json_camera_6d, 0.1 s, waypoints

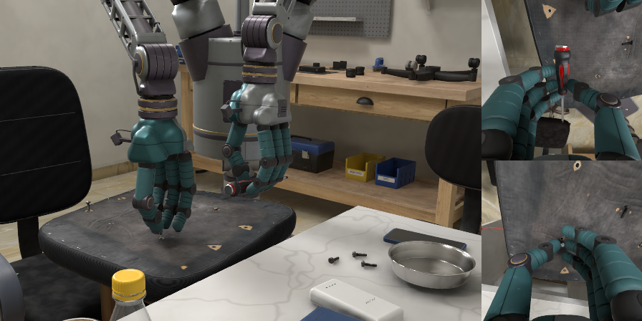R -179 131 1301, -1 97 24, 41 -22 89, 8, tips 0 -17 232, 37 11 234, 0 19 235, -37 12 234. L 30 48 1396, -5 98 19, -76 -16 62, 17, tips 0 25 231, 37 -25 234, 0 -20 234, -37 -14 235. Camera 461, 1 -97 -25
{"right": {"position": [-0.179, 0.131, 1.301], "rotation": [-0.913, -0.106, 0.394, 0.408, -0.218, 0.886], "gripper": 0.008, "thumb": [0.000, -0.017, 0.232], "index": [0.037, 0.011, 0.234], "middle": [0.000, 0.019, 0.235], "ring": [-0.037, 0.012, 0.234]}, "left": {"position": [0.030, 0.048, 1.396], "rotation": [-0.644, 0.114, -0.757, -0.763, -0.164, 0.625], "gripper": 0.017, "thumb": [0.000, 0.025, 0.231], "index": [0.037, -0.025, 0.234], "middle": [0.000, -0.020, 0.234], "ring": [-0.037, -0.014, 0.235]}}

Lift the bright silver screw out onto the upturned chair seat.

{"right": {"position": [-0.179, 0.126, 1.299], "rotation": [-0.913, -0.106, 0.394, 0.408, -0.220, 0.886], "gripper": 0.000, "thumb": [0.000, -0.013, 0.231], "index": [0.037, 0.011, 0.235], "middle": [0.000, 0.015, 0.234], "ring": [-0.037, 0.012, 0.235]}, "left": {"position": [0.030, 0.047, 1.396], "rotation": [-0.643, 0.112, -0.757, -0.764, -0.164, 0.624], "gripper": 0.003, "thumb": [0.000, 0.011, 0.226], "index": [0.037, -0.019, 0.232], "middle": [0.000, -0.011, 0.231], "ring": [-0.037, -0.007, 0.232]}}
